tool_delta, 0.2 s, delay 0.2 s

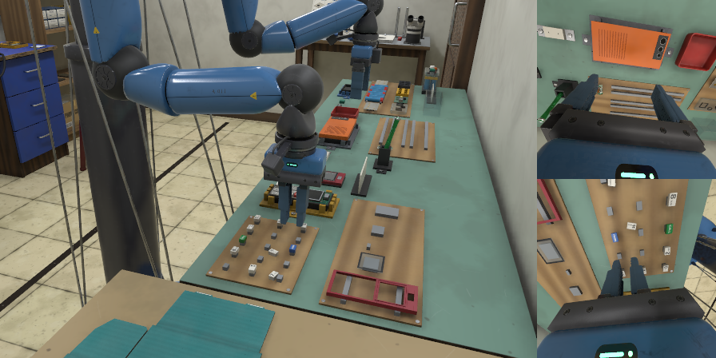R 50 391 691, 0 100 1, -96 0 27, 17. L 257 303 1243, 0 100 0, 36 0 93, 94. Base. Camera 440, 1 42 91, 100 -2 0

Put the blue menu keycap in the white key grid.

R536489506500501499500 L500500500 B500500500
